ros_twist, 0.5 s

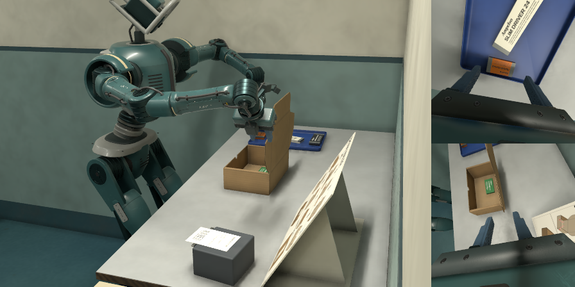R 601 -227 235, -5 64 -77, 100 8 0, 41. L 341 397 72, 11 2 -99, 21 -98 0, 90. Base. Camera 1124 -1504 699, -44 83 -33, 89 46 -3

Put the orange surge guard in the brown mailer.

right_twist: {linear: {x: 0.000, y: 0.000, z: 0.000}, angular: {x: 0.00, y: 0.00, z: 0.00}}
right_gripper: {position: 0.041}
left_twist: {linear: {x: 0.000, y: 0.008, z: -0.047}, angular: {x: 0.00, y: 0.00, z: -0.01}}
left_gripper: {position: 0.087}
cmd_vel: {linear: {x: 0.000, y: 0.000}, angular: {z: 0.000}}
